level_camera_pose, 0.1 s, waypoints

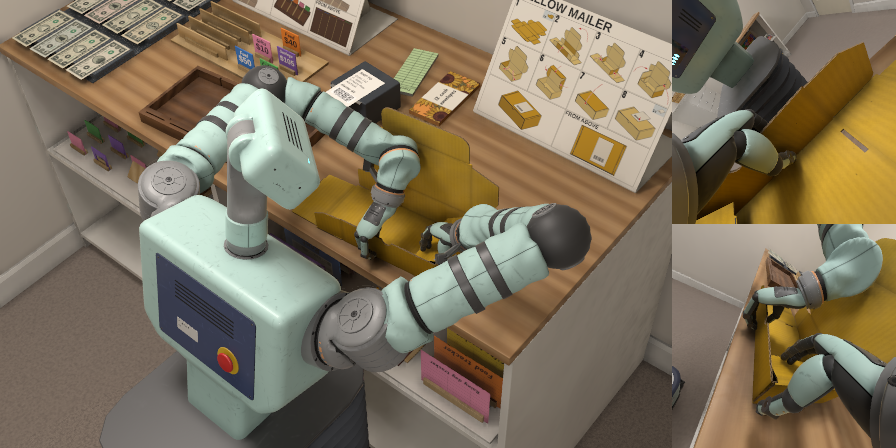R 80 1372 1194, -21 98 -2, -37 -6 93, 64, tips 13 2 105, 18 77 105, 4 80 105. L -41 1413 1267, 3 100 4, 60 -5 80, 0, tips 13 -35 102, 14 -45 104, 3 -46 102. Base. Camera 2230, -6 72 69, 100 8 0
R520843549479598498463494593064t500500500i500500500m500500500 L490853567503600504560495580000t500500500i500500500m500500500 B500500500

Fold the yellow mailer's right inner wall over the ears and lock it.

R521843549483599502459491591073t500496500i500504500m499504500 L490855567504600505561494579000t504480490i503515492m500504498 B501500500
